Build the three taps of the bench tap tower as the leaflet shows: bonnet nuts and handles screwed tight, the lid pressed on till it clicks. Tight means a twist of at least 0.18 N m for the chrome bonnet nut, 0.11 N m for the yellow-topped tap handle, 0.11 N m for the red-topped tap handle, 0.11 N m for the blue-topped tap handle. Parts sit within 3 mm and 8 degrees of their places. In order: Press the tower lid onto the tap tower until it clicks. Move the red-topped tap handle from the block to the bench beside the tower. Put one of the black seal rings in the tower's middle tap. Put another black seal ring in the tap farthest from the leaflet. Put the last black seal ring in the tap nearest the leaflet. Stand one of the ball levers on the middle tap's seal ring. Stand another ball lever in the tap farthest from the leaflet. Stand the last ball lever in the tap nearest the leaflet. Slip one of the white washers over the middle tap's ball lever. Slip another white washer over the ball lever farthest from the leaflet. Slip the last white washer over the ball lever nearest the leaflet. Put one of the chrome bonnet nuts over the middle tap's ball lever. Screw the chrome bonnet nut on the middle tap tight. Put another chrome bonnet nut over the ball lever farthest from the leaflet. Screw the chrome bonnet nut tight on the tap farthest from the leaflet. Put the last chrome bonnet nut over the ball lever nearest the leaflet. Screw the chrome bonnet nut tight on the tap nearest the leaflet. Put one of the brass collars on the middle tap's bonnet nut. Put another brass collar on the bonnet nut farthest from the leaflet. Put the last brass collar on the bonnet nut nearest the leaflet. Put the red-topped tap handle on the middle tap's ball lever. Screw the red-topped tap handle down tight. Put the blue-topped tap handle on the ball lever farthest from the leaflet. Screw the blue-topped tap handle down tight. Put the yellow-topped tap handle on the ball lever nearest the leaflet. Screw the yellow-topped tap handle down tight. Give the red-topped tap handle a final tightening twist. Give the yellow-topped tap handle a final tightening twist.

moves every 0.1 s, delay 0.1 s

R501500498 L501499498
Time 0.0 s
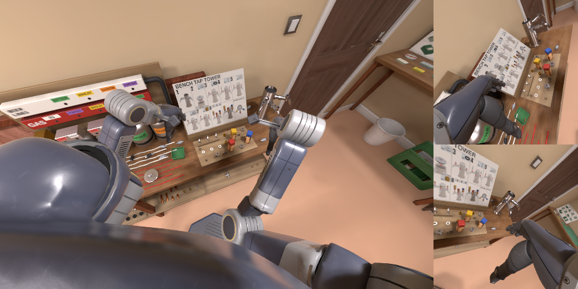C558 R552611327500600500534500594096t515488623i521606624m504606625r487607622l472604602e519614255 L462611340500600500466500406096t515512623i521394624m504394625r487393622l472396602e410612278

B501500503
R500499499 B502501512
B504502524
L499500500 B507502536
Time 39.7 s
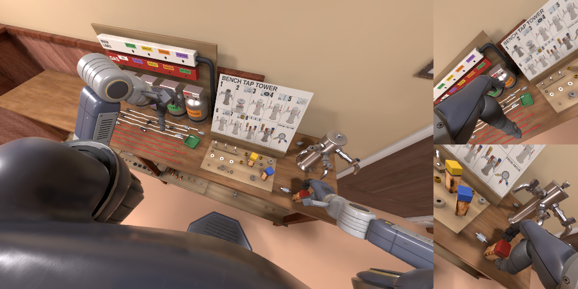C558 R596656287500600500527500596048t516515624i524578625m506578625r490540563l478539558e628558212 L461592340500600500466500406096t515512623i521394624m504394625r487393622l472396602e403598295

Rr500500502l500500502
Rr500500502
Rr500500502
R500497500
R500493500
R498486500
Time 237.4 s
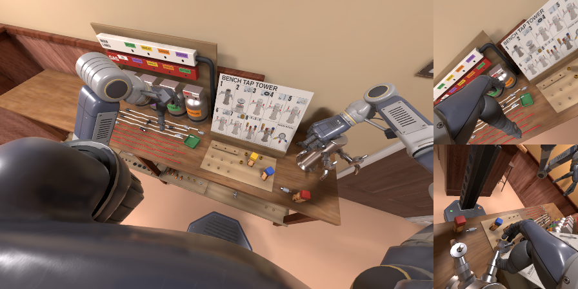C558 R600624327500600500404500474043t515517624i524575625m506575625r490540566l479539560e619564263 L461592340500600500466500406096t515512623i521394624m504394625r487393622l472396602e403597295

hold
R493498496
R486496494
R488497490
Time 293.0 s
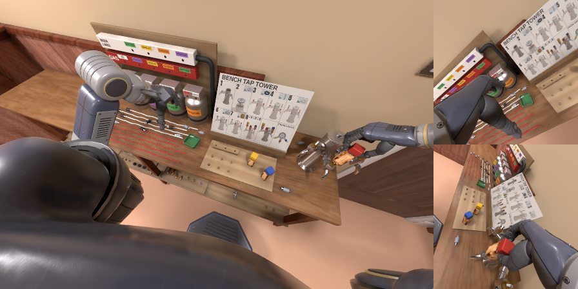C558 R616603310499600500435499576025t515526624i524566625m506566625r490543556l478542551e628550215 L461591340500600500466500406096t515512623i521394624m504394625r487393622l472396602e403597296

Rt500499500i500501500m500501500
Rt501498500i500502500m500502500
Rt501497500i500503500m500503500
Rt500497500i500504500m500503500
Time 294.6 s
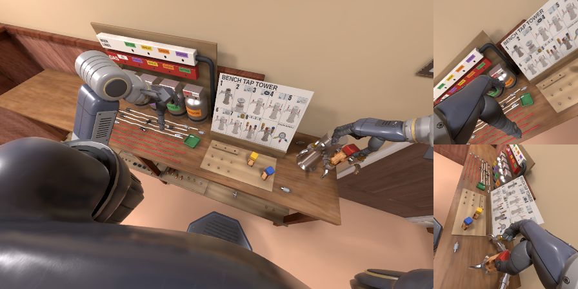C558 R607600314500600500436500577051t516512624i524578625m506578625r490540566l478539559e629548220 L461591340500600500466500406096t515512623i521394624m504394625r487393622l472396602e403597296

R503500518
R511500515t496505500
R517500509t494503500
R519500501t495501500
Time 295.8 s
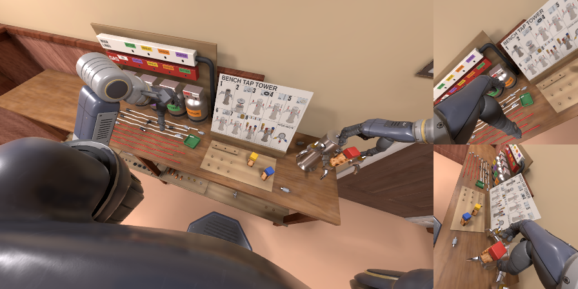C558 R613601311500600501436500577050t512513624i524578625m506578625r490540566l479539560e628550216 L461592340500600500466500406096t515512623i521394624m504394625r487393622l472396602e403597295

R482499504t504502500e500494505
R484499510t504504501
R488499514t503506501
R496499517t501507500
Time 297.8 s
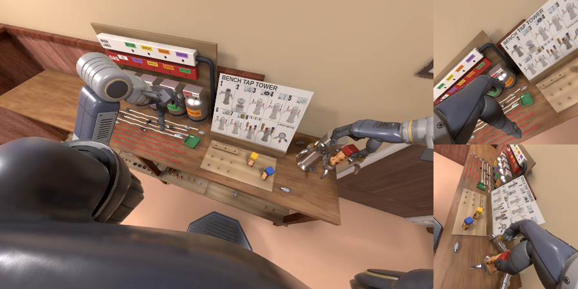C558 R607602314500600500436500577051t517511625i524578625m506578625r490540566l479539560e629549220 L461592340500600500466500406096t515512623i521394624m504394625r487393622l472396602e403597296

R503500517t497505500
R510499515t496505500
R517499510t493503500
R519500501t494500500e500500503
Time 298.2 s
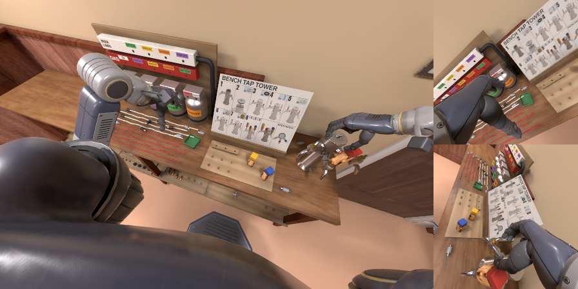C558 R609602321500600500436500577045t518518624i524578625m506578625r490540566l479539560e630550226 L462592340500600500466500406096t515512623i521394624m504394625r487393622l472396602e403597295

R519501493t495497500
R515500486t497496500
R510500482t499495500
R508500485t500494500
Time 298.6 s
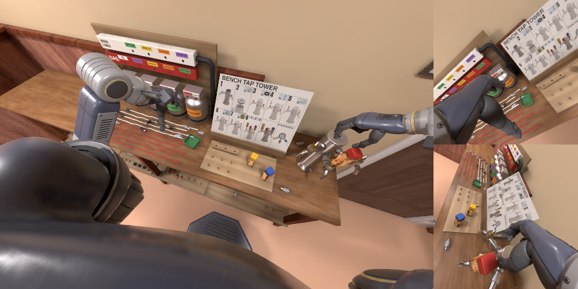C558 R616602317500600500436499577044t512519624i524578625m506578625r490540566l479539560e629551221 L461592340500600500466500406096t515512623i521394624m504394625r487393622l472396602e403597295

R510500492t502495501
R508501493500499500500t503496501
R501501489500497500500t503499500
R494501486500496500500t502502500e499499491
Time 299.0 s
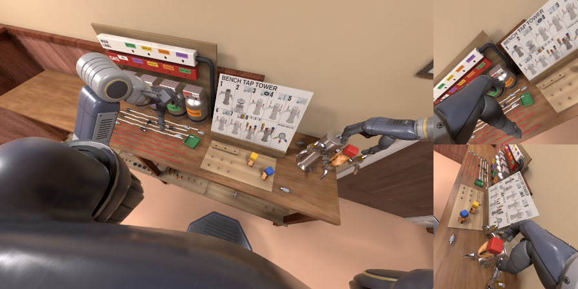C558 R619603313500600501435499576050t514513625i524578625m506578625r490540566l479539560e629552219 L461592340500600500466500406096t515512623i521394624m504394625r487393622l472396602e403597295

R490502488500495500500
R493501492
R496500496500498500500
hold
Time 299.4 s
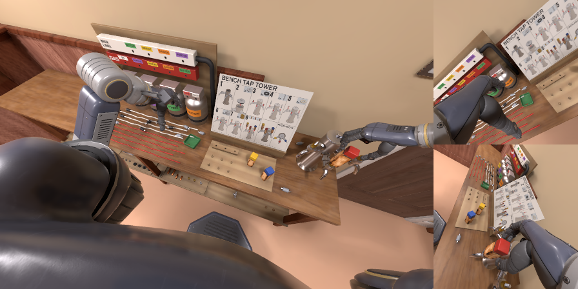C558 R616603309500600501431499572048t515515625i524578625m506578625r490540566l479539560e629552216 L461592340500600500466500406096t515512623i521394624m504394625r487393622l472396602e403597295

R499500500
hold
hold
hold
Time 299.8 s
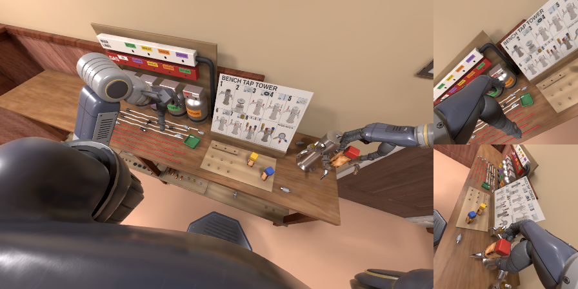C558 R616604309500600500430499572048t515515625i524578625m506578625r490540566l479539560e629552216 L461592340500600500466500406096t515512623i521394624m504394625r487393622l472396602e403597295

Re500514502 Le501500501
Re500528503
Re499533506
Re497534506
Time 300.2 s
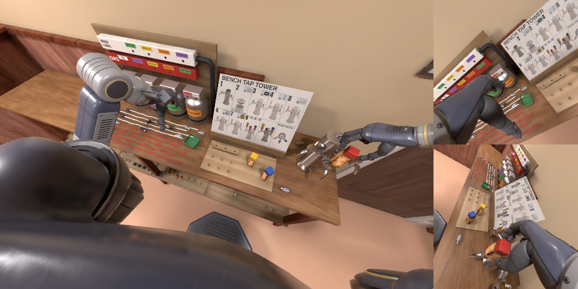C558 R616604309500600501430499572048t515515625i524578625m506578625r490540566l479539560e628562217 L461592340500600500466500406096t515512623i521394624m504394625r487393622l472396602e403598295

Rt500503500i500497500m500497500e496532509
R499500499500496500500t500505500i500495500m500495500
R499500500500492500500t500505500i500495500
R499500500500493499500t500505500i500495500m500495500
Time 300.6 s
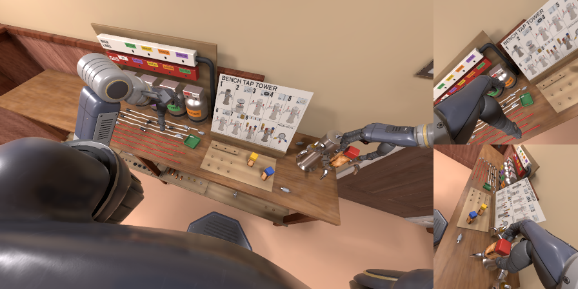C558 R616604310499600501426499567039t515519625i524574625m506574625r490540566l479539560e627571220 L461592340500600500466500406096t515512623i521394624m504394625r487393622l472396602e403598295

Rt500504500i500495500m500495500
Rt500505500i500495500m500495500
Rt500505500i500495500m500495500
Rt500505500i500495500m500495500
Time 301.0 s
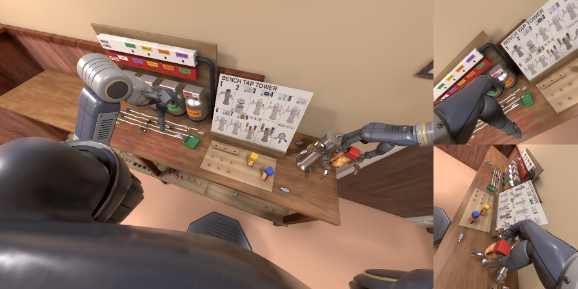C558 R616604310500600501424500565030t515524625i524568626m506568626r490540566l479539560e627570221 L461592340500600500466500406096t515512623i521394624m504394625r487393622l472396602e403598295

Rt500505499i500498499m500498499
Rt501519495i499492498m500493497r500501498l500500498
R499500499500501500500t503531489i498486496m500487494r500500497
R499499499500512500500t504535486i497483495m500483493r500500497l501500497
R499499499500527500500i497483494m499483493r500500497
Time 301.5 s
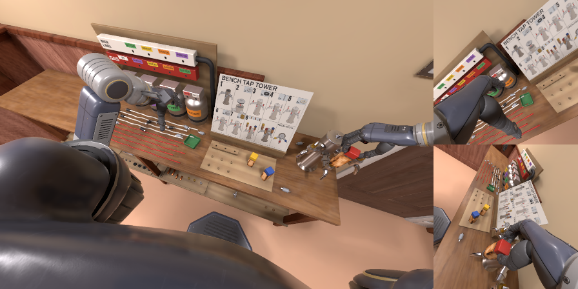C558 R616604310500600500426500568026t515526624i524567626m506568625r490540564l479539558e627571219 L461592340500600500466500406096t515512623i521394624m504394625r487393622l472396602e403598295

R499499498500538500500t504534486i497481493m499482492r500500497l501501497
R499499498500544500500r500500497
R499499499500545500500i498481494r500500497l500500498e498490480
R499499499501544500500m499482493r500501497l500500498e499492488
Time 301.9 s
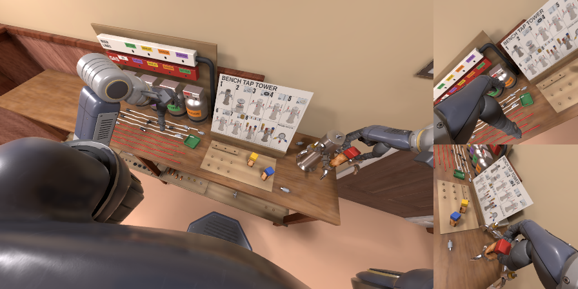C558 R616604309500600499477501597026t515527624i523567625m507567625r490540560l479540555e626569209 L461592340500600500466500406096t515512623i521394624m504394625r487393622l472396602e403598295

R499499500501545500500e498513504
R499499500500547501500e500518518
R499499500500548501500r499501498l500501498
R499499500500548500500
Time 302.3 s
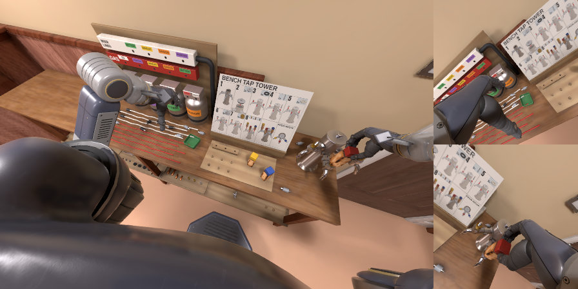C558 R616604310499600500544500590026t515527624i524567625m506568625r490541558l479540553e626573214 L461592340500600500466500406096t515512623i521394624m504394625r487393622l472396602e403597296

R499499499500543499500e506491540
R499499499500535499500r500502499l500501499
R500498499499523500500
R500498499499510500500
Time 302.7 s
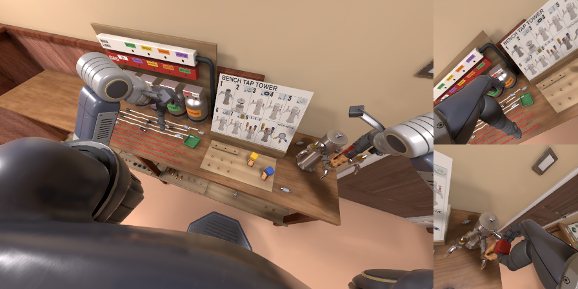C558 R616604309500600501586500551026t515527624i524567625m506568625r490543556l478541551e628571228 L461592340500600500466500406096t515512623i521394624m504394625r487393622l472396602e403597295

R500499499500493500500
R499499499500476500500e500499476
R499499498500465500500
R500499498500458500500
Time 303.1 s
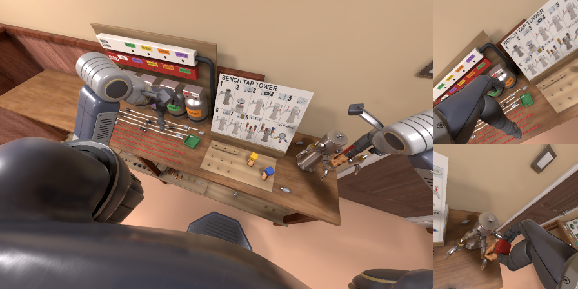C558 R616604310500600500575500566026t515527624i524567625m506567625r490543556l478542551e627571219 L461592340500600500466500406096t515512623i521394624m504394625r487393622l472396602e403597295

R501499499500459500500e494506470
R500499499501465500500
R500499499501477500500
hold
